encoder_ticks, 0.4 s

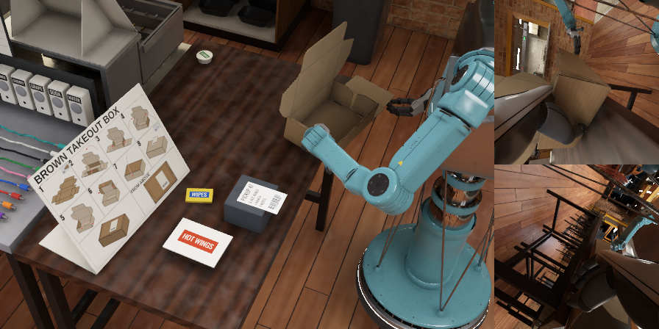R joints -36 19 -1 92 -32 39 -42, 276 -258 739, 96 -11 -27, 12 99 4, 20, tips 15 30 124, 21 64 125, 4 65 125. L joints 32 42 -53 96 84 -36 -93, 462 122 806, 53 -21 -82, 21 97 -11, 4, tips 16 -38 123, 22 -56 124, 5 -59 124. Torso joints 335. Base. Camera 114 1455 2078, 26 -66 -71, -92 -39 2
1635,2264,2039,3098,1684,2491,1566,20,15,30,124,21,64,125,4,65,125,2409,2530,1443,3135,3005,1634,991,4,16,-38,123,22,-56,124,5,-59,124,335,0,0,2048

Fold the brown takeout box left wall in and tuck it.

1812,2247,2031,2971,1679,2464,1562,21,15,29,124,21,65,125,4,65,125,2396,2525,1446,3121,3021,1652,943,0,19,-60,113,21,-45,119,5,-52,121,335,0,0,2048
